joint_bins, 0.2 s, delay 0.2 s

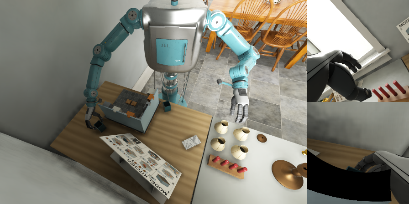R joints 50 49 -71 47 102 -16 17, 591 -450 62, 24 44 -87, 87 -49 0, 51, tips 15 14 124, 24 81 126, 7 79 125. L joints 19 54 -15 118 15 -55 46, 550 357 303, 52 4 -85, -85 -8 -52, 56, tips 15 -11 125, 24 -82 125, 6 -82 125. Torso joints 389. Base. Camera 924 51 917, -55 -14 -82, -17 98 -6

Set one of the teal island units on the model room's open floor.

128 128 128 128 128 128 128 114 128 125 128 128 125 128 127 130 128 128 128 128 128 128 128 128 149 128 128 128 128 128 128 128 128 128 128 128 128 128
